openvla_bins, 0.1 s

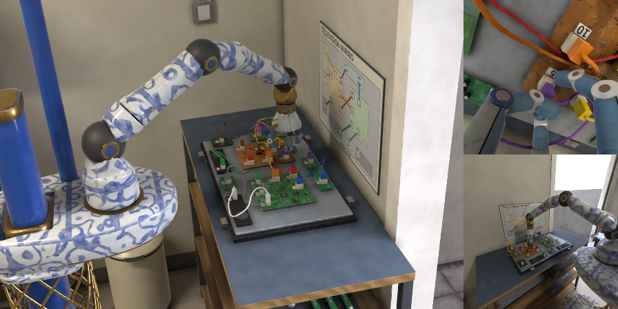R 177 -5 2035, 7 87 49, -20 -47 86, 28, tips 0 13 118, 23 13 147, -23 13 147. Base. Camera 1053, -6 -87 -49

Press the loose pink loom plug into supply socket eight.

128 128 128 127 128 129 42 128 129 126 128 128 128 128 128 128 128 128 128
